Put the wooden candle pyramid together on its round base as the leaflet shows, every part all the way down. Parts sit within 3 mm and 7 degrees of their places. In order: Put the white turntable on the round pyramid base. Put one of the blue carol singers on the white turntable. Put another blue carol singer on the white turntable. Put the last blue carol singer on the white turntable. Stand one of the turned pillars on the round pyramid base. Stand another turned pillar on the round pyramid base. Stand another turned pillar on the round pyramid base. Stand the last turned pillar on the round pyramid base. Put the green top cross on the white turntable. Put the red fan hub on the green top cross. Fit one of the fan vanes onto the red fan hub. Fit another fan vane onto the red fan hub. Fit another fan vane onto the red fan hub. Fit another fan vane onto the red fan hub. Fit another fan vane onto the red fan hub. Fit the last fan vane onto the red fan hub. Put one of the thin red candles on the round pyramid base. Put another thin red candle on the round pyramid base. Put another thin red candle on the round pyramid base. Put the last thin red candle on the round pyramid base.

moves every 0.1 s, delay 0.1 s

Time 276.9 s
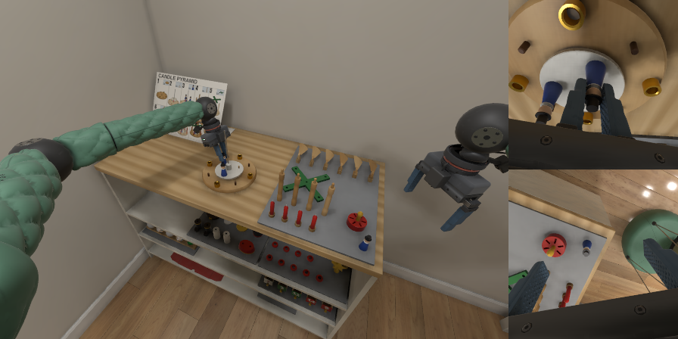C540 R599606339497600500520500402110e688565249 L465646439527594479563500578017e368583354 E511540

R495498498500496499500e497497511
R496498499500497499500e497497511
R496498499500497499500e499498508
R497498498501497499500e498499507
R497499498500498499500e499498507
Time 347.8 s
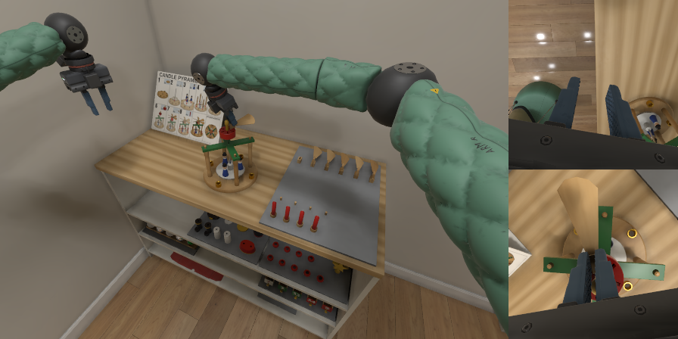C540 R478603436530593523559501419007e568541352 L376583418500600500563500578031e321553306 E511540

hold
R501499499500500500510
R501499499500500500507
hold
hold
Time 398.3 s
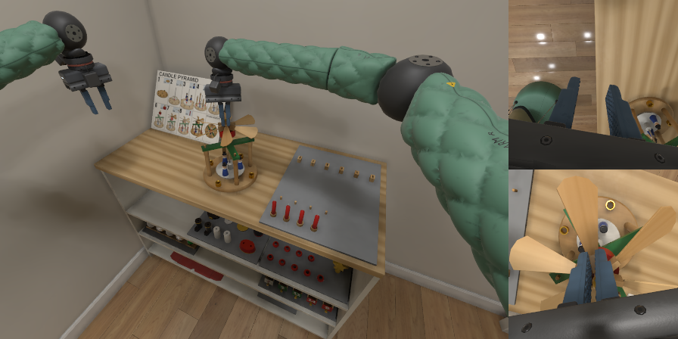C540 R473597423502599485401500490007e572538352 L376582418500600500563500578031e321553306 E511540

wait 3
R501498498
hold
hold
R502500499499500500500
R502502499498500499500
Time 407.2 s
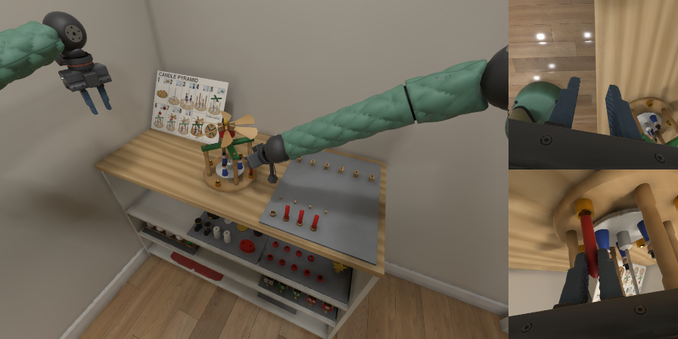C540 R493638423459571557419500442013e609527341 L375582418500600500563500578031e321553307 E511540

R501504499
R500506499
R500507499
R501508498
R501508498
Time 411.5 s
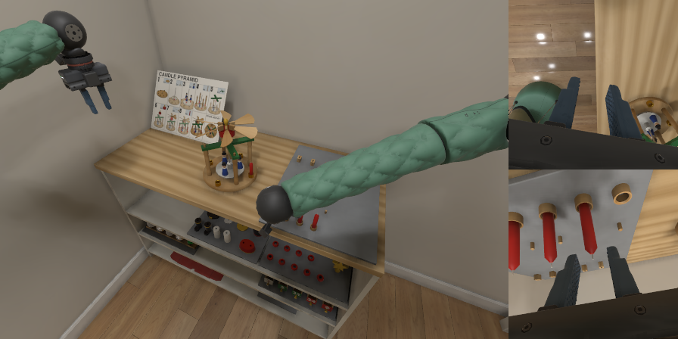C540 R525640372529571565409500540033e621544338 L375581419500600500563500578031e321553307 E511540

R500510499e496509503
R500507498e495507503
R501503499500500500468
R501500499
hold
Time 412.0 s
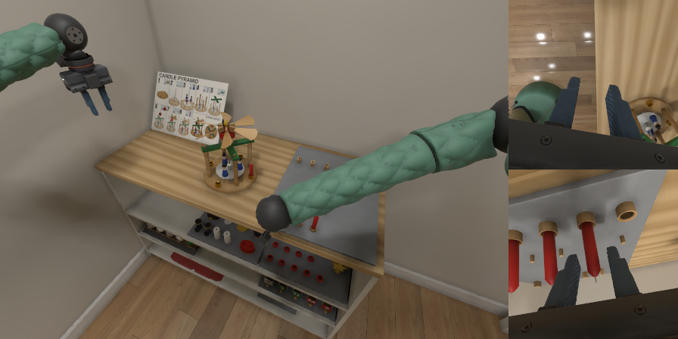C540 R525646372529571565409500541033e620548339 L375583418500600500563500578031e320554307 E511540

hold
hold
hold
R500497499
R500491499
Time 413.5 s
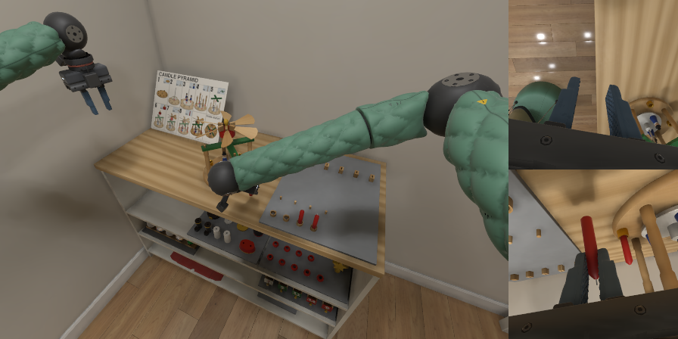C540 R489635394529571564409501541012e589545350 L376582418500600500563500578031e321553307 E511540

R450496531e447512510
R456496527e454510507
R462497524501500501500e458510505
R471502518e466513503
R479506512 Le504501506
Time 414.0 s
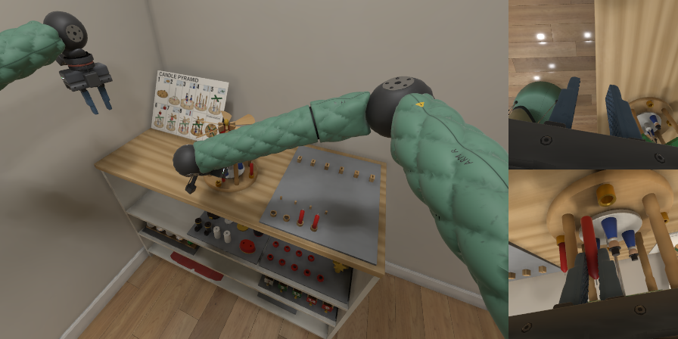C540 R466634409529571564409500541012e567548353 L376581418500600500563500578031e321553307 E511540

R489508506
R497507502
hold
hold
hold
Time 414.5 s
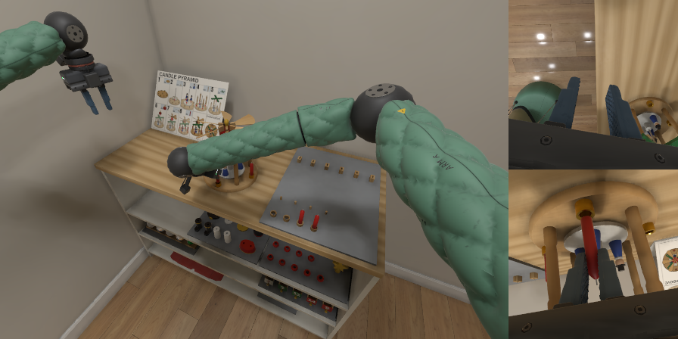C540 R463639411529571565409500541012e563551353 L376582418500600500563500578031e321553307 E511540

hold
R500502499
R501504499499500500500
R501506499
R501507499
R501508499
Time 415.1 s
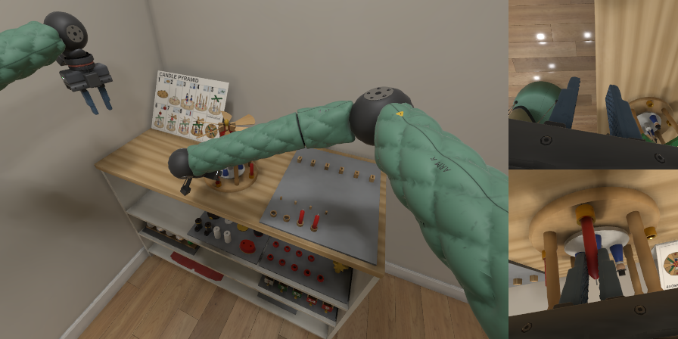C540 R463642411529571564409500541012e563554353 L376582418500600500563500578031e321553307 E511540

R501507499
hold
R500500498
R500501498500500500500
hold
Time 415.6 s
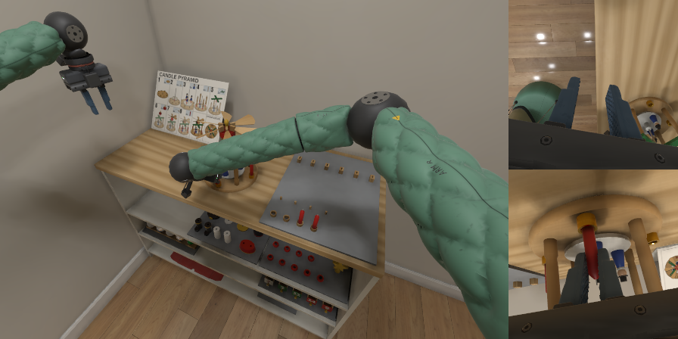C540 R463644411529570565409500541012e562555354 L376582418500600500563500578031e321553307 E511540

R501501499499500501513
hold
R501500499
R501497498500500500500
R500496497
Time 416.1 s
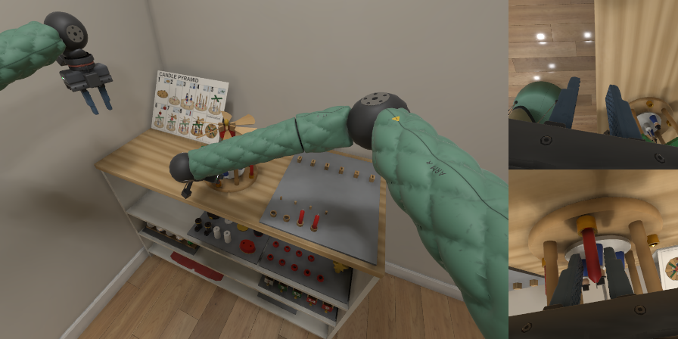C540 R463644411529571564409500541025e562555353 L376582418500600500563500578031e321553307 E511540

R498492493
R496488487
R493486480e490497501
R491487476e489497500
R494487477499500500500e494499501
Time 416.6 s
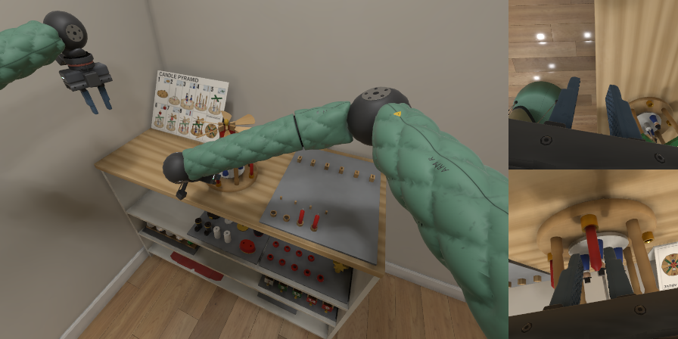C540 R460639403529571564409500541025e561552354 L376582418500600500563500578031e321553307 E511540

R504488480497500501507e504500500 Le502499506
R520494482489500505500e529505499
R535498481479500510500e551511497
R545500479471500513500e568520491
R547501477467500515500e568528487 Le502503507
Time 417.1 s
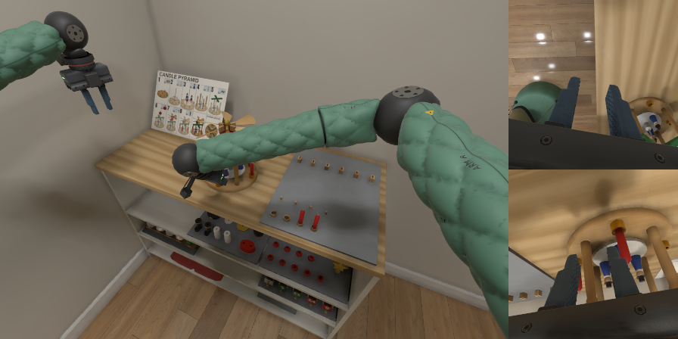C540 R472637393519589541409501540032e583555351 L376582418500600500563500578031e322553307 E511540

R548500476465501516500e567531482
R546501474464500516500e560537479
R546496475464500517500e553535477
R548497474462500517500
R549495474463500517500
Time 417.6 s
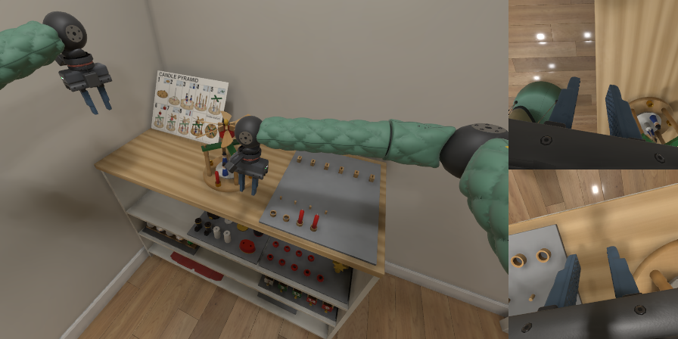C540 R497636380490596476409500541032e617571339 L375582418500600500563500578031e321553307 E511540

R548494475464500516500
R548493476464500516500
R546492478465500516500
R543491481468500514500e515531480
R539492483472500512500e511524484
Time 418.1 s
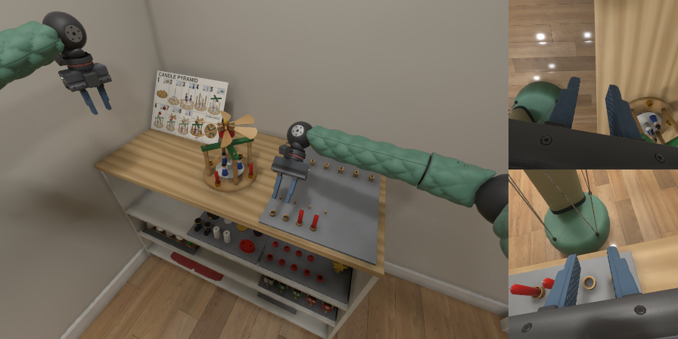C540 R521633368466557425409500541032e634589324 L375582418500600500563500578031e320553306 E511540

R534495486479500510500
R528499489486500506500
R517503493492499503500
R508507496
hold
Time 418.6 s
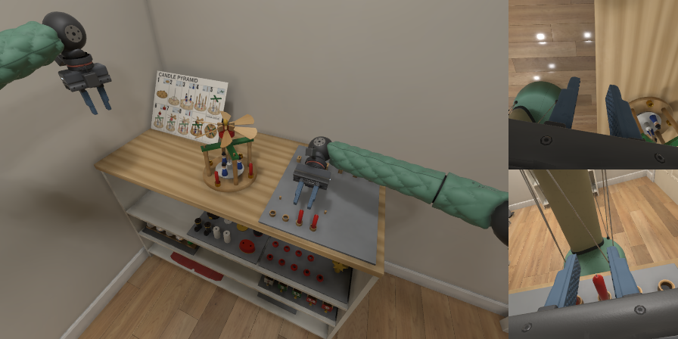C540 R533633364462535414409500541032e639596318 L375582418500600500563500578031e320553307 E511540

hold
hold
R501499499
R501500499
R501505499
R500511499
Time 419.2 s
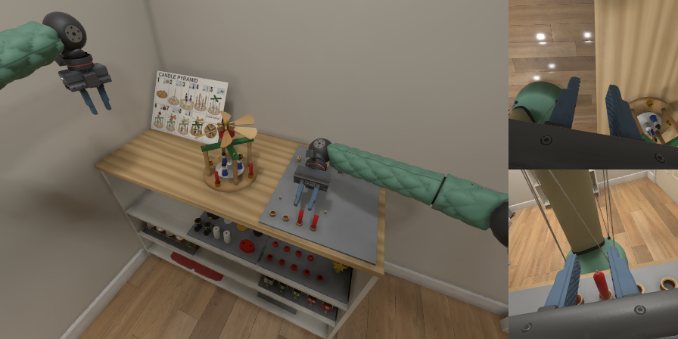C540 R534635364462535414409500541032e639597318 L375582418500600500563500578031e320553307 E511540

R500515499
R501517499
R501514499
R501510499
R501507498
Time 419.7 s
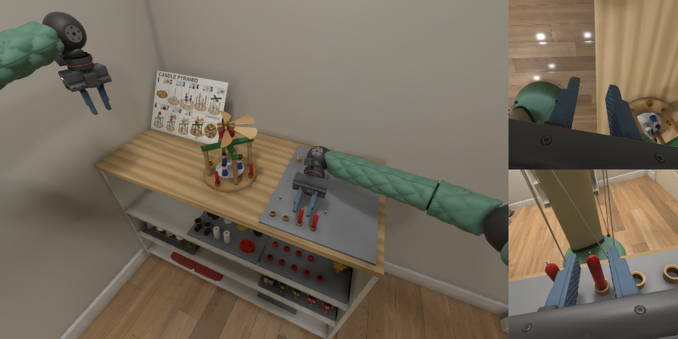C540 R533643364462535414409500540032e637601317 L375582418500600500563500578031e320553307 E511540

R501504498500500500468
hold
hold
hold
hold
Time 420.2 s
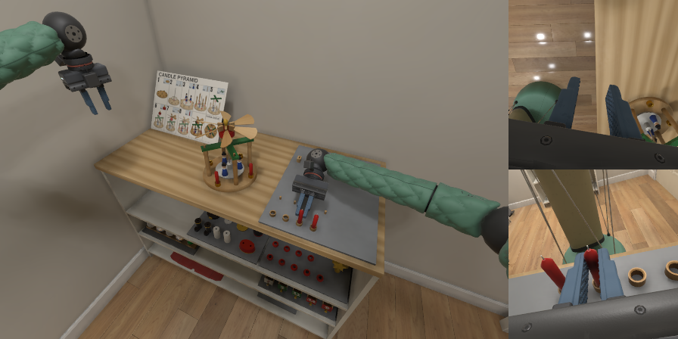C540 R533644363462534414409500540013e637601317 L375582418500600500563500578031e320553307 E511540

hold
R500497499
R500491499e496496505
R500484501e496493506
R498478508500502501500e494492508
R494477518500504501500
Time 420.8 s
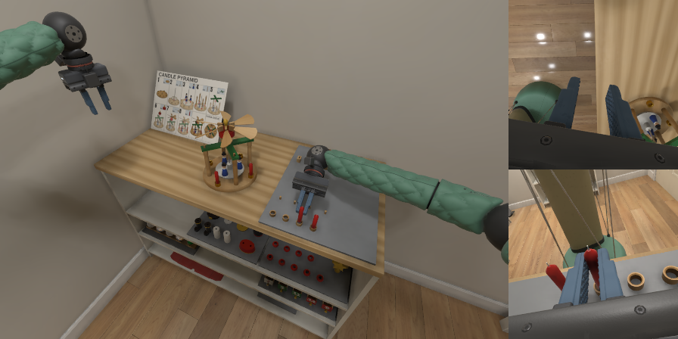C540 R533639365461534415409500542013e638598318 L375582418500600500563500578031e320553307 E511540

R488483534500510500500
R482490548500516500500
R478492556500520500500
R477492561500523500500e472499520
R477492562500523500500e471497519
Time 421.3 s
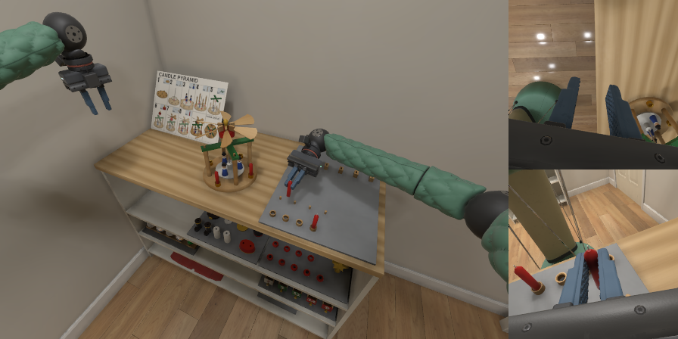C540 R523633392438534429425501566013e628596326 L375582418500600500563500578031e320553306 E511540

R477491564501524500500e469499519
R478491563501524500500e468499518
R478492563501524500500e466499518
R478491565501524500500e463498519
R479492564500524500500e460504518
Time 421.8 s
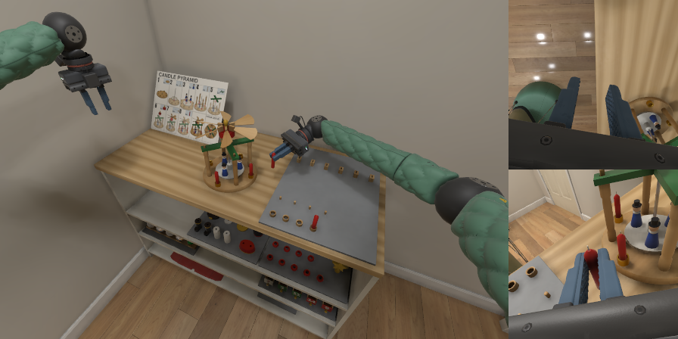C540 R511629427414534462460500591013e614594334 L375582418500600500563500578031e320553306 E511540

R481492557500522500500e460508515
R484494550501519500500
R487498541501514500500
R487502532500510500500
R480508517
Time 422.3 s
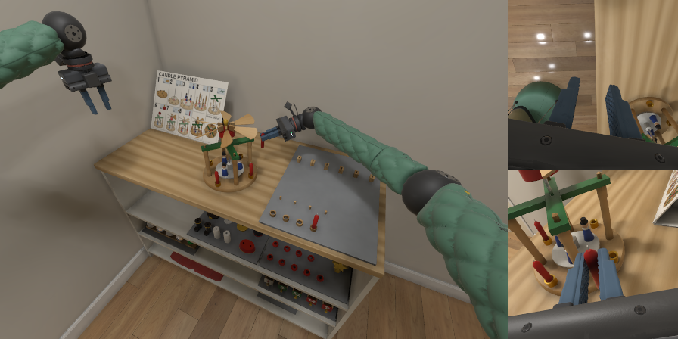C540 R502627453407534489488501599013e598595340 L375582418500600500563500578031e320553306 E511540

R472512504501502500500
R464513496e463506508
R462511494e463504508
R466508495
R474508496
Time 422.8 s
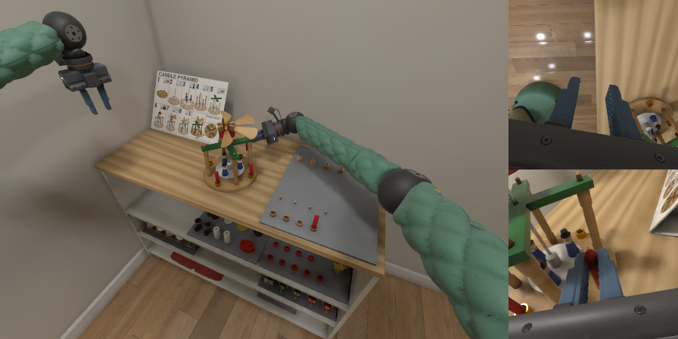C540 R484635454406534490490500599013e586598343 L375582418500600500563500578031e320553306 E511540

R485506496
R494506497
hold
R501500498
hold
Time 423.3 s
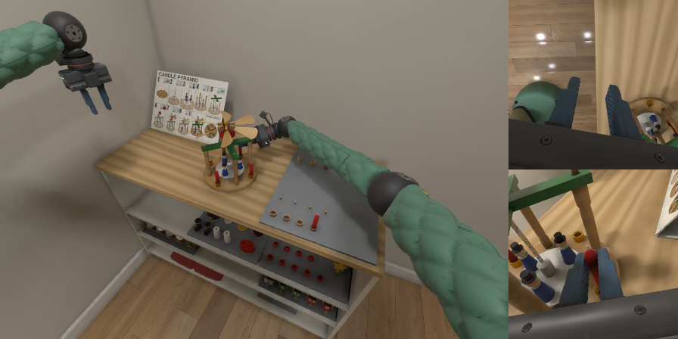C540 R480638453406534490490500599013e583600343 L376582418500600500563500578031e321553306 E511540

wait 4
R501497498
hold
hold
hold
R500500498500500499500
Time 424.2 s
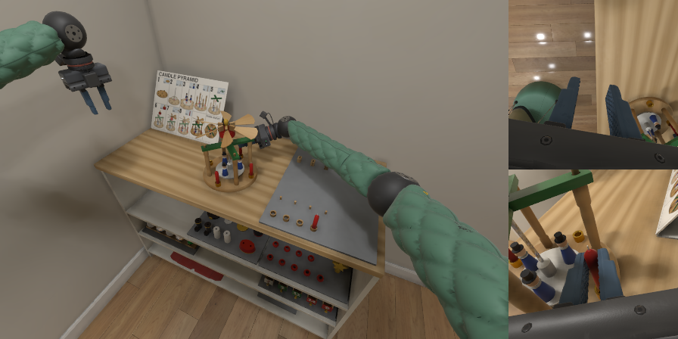C540 R480638453406534490490500599013e583600343 L376582418500600500563500578031e321553306 E511540

R500503498500500498500
R500503498
R500503498
R501505498
R501506498
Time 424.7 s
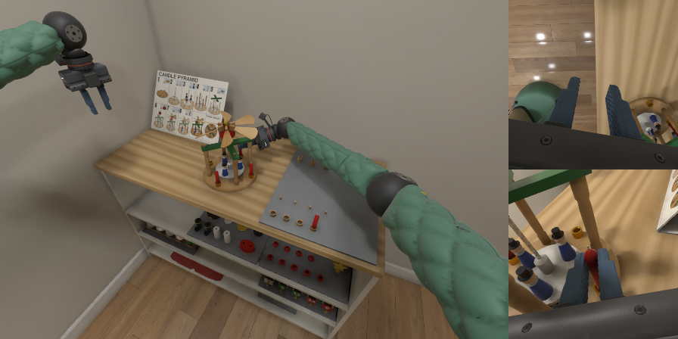C540 R479640453407536490490500599013e582600343 L376582418500600500563500578031e321553306 E511540

R500507499
R501505499
hold
R501500498
hold
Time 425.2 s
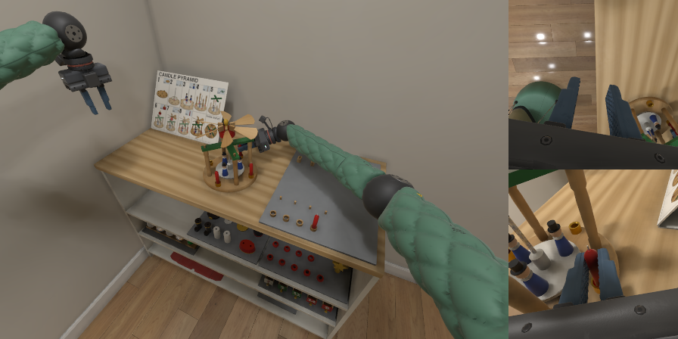C540 R479643453407536490490500599013e580602343 L376582418500600500563500578031e321553306 E511540

hold
R501500498500500500513
hold
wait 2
R505495498 L503495497
R513493499 L507491496
